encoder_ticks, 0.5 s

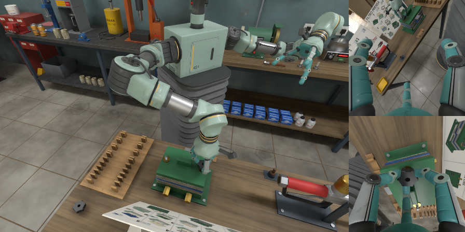R joints 109 44 -124 101 122 -80 166, 501 -267 156, 0 0 -100, -3 -100 0, 31, tips 0 -21 147, 21 13 146, -22 11 146. L joints 62 57 -23 111 -97 108 -148, 435 219 402, 14 -78 -61, -98 -18 0, 142, tips 0 82 147, 71 -41 147, -71 -41 147. Torso joints 397. Base. Camera 791 -562 747, -65 37 -66, 50 87 0
3286,2547,638,3200,3441,1143,3934,31,0,-21,147,21,13,146,-22,11,146,2759,2698,1791,3307,940,3277,360,142,0,82,147,71,-41,147,-71,-41,147,397,0,0,2048

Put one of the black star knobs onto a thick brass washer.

3250,2570,729,3197,3453,1053,3491,53,0,-35,146,30,18,146,-30,17,146,2759,2698,1791,3307,940,3277,360,142,0,82,147,71,-41,147,-71,-41,147,397,0,0,2048
